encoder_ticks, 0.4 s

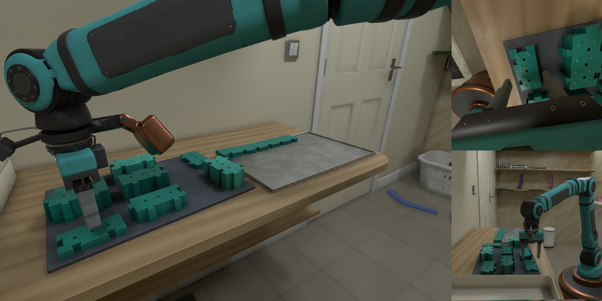R joints -42 16 89 0 75 130, 618 508 67, 0 -1 -100, 100 5 0, 65. Camera 177 508 316, 77 -52 -36, -57 -82 -2
1565,2234,3062,2044,2896,3526,65

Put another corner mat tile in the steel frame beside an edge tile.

1562,2239,3067,2048,2885,3527,65
